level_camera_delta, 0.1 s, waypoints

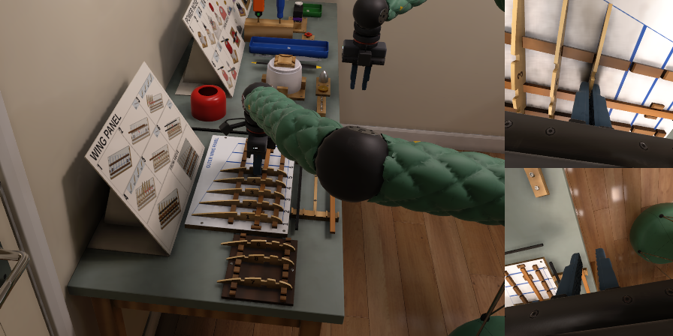R 308 711 1305, 0 100 -1, 99 0 -12, 21. L 30 859 1108, 0 100 0, 12 0 99, 3. Camera 878, 1 61 79, 100 -2 0

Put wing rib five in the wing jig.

R500500500501500500500 L501500500500500500511
